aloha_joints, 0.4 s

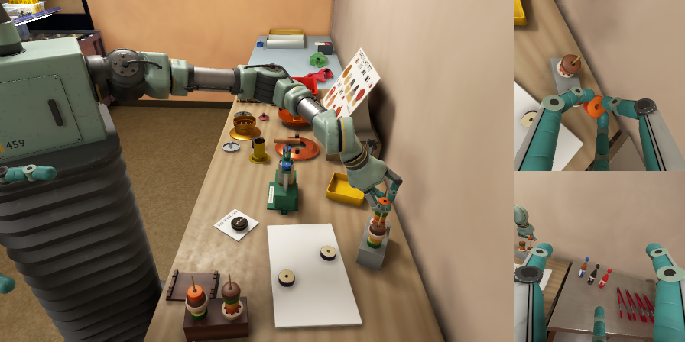R joints 46 20 -23 136 70 -83 140, 500 -5 506, 63 77 -7, 76 -63 -14, 142, tips 0 -82 147, 71 41 147, -71 41 147. L joints 44 78 -50 83 69 -82 -84, 474 715 222, 29 53 -79, 38 70 61, 21, tips 0 12 141, 21 -5 145, -21 -5 145. Torso joints 480. Base. Camera 886 129 764, -73 38 -57, 47 88 -2
[0.774, 1.353, -0.874, 1.443, 1.213, -1.431, -1.467, 0.15, 0.000, 0.012, 0.141, 0.021, -0.005, 0.145, -0.021, -0.005, 0.145, 0.809, 0.347, -0.399, 2.369, 1.225, -1.449, 2.444, 1.00, 0.000, -0.082, 0.147, 0.071, 0.041, 0.147, -0.071, 0.041, 0.147, 0.480, 0.000, 0.000, 0.000]

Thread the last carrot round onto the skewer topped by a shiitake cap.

[0.750, 1.338, -0.884, 1.422, 1.181, -1.390, -1.466, 0.04, 0.000, 0.011, 0.141, 0.003, -0.002, 0.138, -0.004, -0.003, 0.138, 0.809, 0.346, -0.401, 2.368, 1.223, -1.450, 2.443, 1.00, 0.000, -0.082, 0.147, 0.071, 0.041, 0.147, -0.071, 0.041, 0.147, 0.480, 0.000, 0.000, 0.000]
